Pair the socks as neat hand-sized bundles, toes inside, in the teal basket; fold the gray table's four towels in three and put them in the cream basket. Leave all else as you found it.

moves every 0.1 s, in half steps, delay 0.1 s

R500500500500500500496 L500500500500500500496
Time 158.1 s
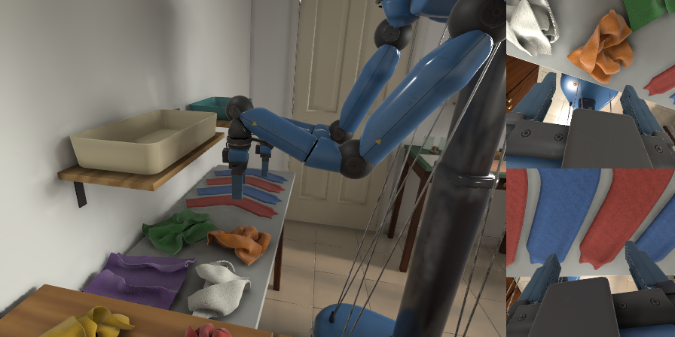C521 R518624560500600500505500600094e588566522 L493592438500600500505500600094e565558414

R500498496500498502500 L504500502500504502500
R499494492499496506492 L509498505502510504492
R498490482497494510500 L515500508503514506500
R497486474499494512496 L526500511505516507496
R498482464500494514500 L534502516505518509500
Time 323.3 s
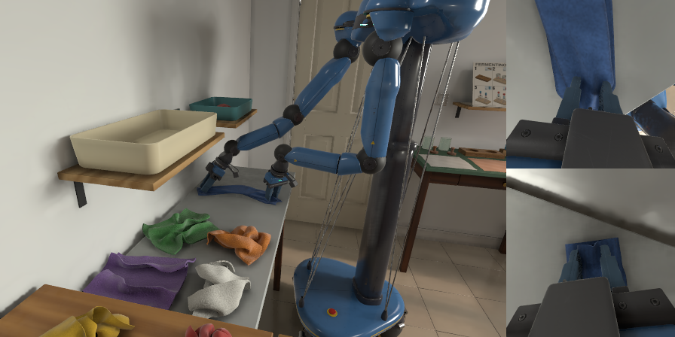C521 R447643548443580481469500595039e549561579 L524644533485595525585500553039e606582485

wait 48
R500500502500500500505 L500500500500500500505
R502498502 L500498500
R502494500 L502494498500496500506
R502488500 L502486498500492500500
R504480502 L502478498498490500500
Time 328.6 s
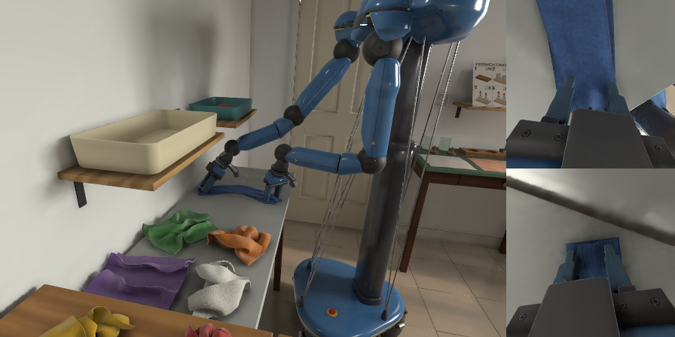C521 R447642548443580481469500595044e551562580 L525643533484596525584499555045e607582485

R504474502 L502474498498486500500
R506474503 L503478496500484500500
R506478503 L503482496500482500500
R508484503 L503488496500482500503
R511486505 L503494496500482498500
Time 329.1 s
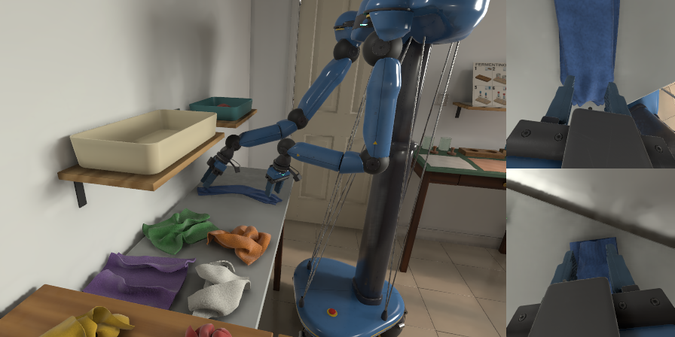C521 R449635549443580481469500595044e556566581 L525637532480596521573500568045e609582484

R517488510500498500500 L503496494500480498500
R524490513 L503496494500478500500
R532490516500498500500 L505498491500476500500
R537490520500496500500 L507498489500474498500
R541492523500496500500 L507496489498472498500
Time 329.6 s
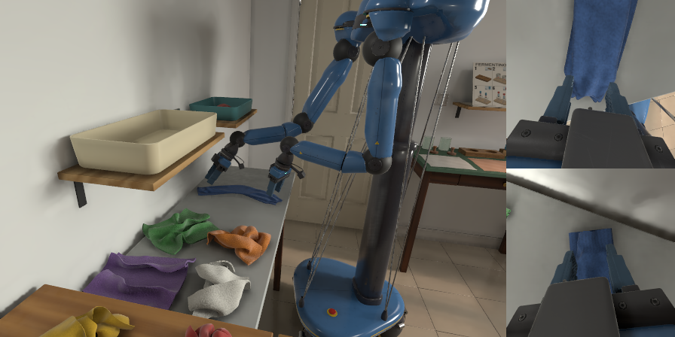C521 R456632553444580480467500594044e566572585 L526636529477596517557499582048e611581483

R543492525500496500500 L505498489498472500500
R548494526500494498500 L505500491500472500503
R548494528500494498500 L505498491500470498500
R550494528500494500500 L505498489500468498500
R550494528500494500500 L503498492500470498500
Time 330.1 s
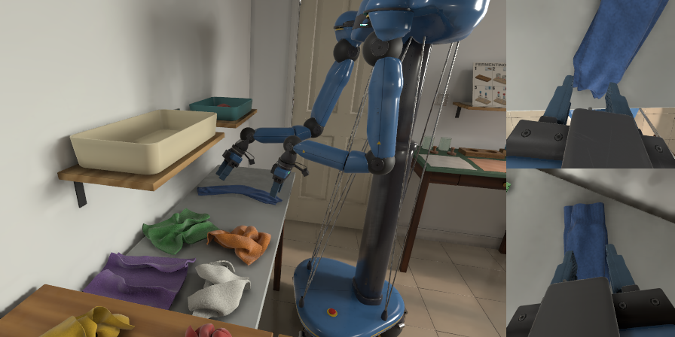C521 R469630561445580477462500592044e580578590 L528636527475596509531499595050e612581481

R550496528500494500500 L503500492498470498500
R548496528500496500500 L503500494498470498500
R548496528500496500500 L503500496500472500500
R546494527500494498500 L500498498502472500500
R546496529502494498500 L500500498502470500500
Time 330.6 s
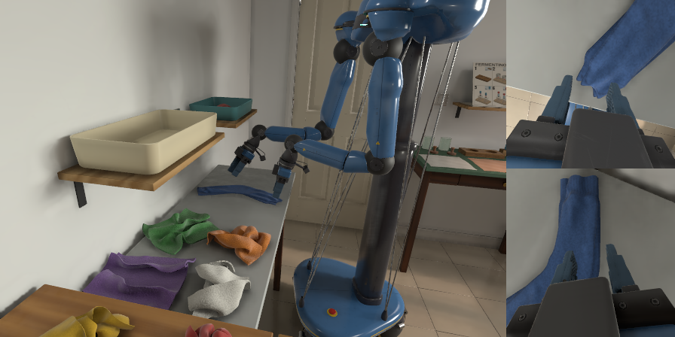C521 R482629568446581475458500591044e593581594 L528636525474597502506500600051e611581481

R548496530502494500500 L500502500502468500500
R552496532500492500500 L500502500502466500503
R555496536500492498500 L500502500502466500500
R557496537500492498500 L500504500502464502500
R559496537502492498500 L500506500502464502500
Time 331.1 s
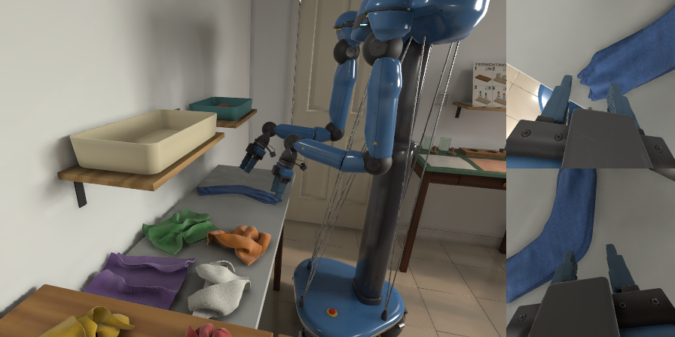C521 R496628577449581471451500587044e607582596 L528636525474597496474497596054e609582482

R559496537502492500500 L502506500504464500500
R557496537502492500500 L502506500504464500500
R555496536500492498500 L500506502502466500500
R552498534500492498500 L500504502502468500500
R548498532502494498500 L500506500502470502500
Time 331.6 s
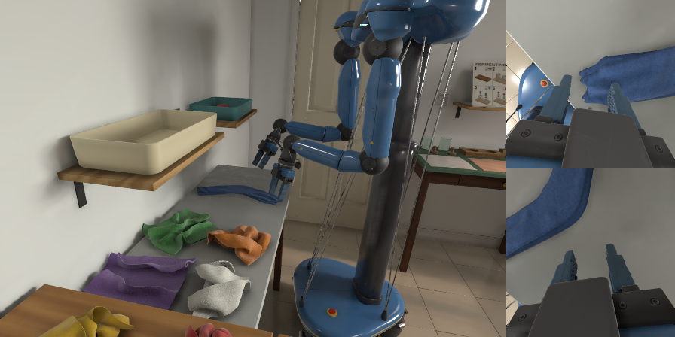C521 R514627588453582468444500583044e620581593 L529638525477597489440495580054e606582484

R544498529502494498500 L500506500502474502500
R537498526500494500500 L500504502502476500500
R531498522500496500500 L500502502502480500500
R524500515502496498500 L500502500500486500500
R515500510 L500502500500490500500
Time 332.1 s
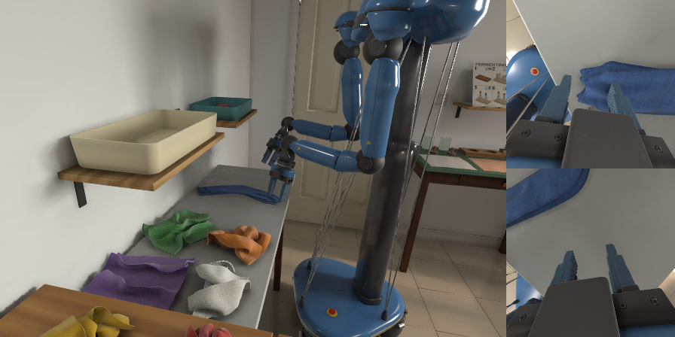C521 R523626594455582466440500580044e625580589 L529639525479597487426493567054e604582485

R509500505
R504500502
hold
hold
L500502500
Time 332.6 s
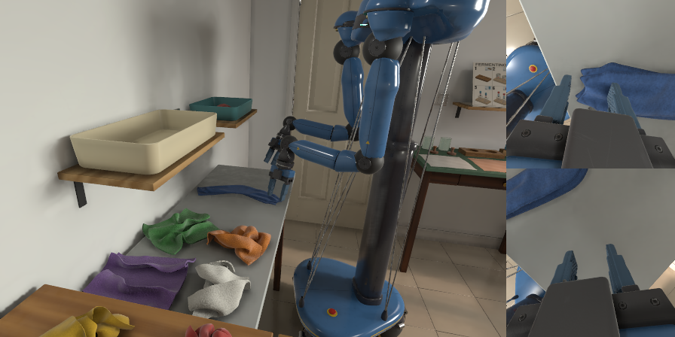C521 R525626595455583466440500580044e626580588 L528640525479597486424493564054e604582485

L502504500
L502508500
L502510500
L500512502500498498500
L500514502
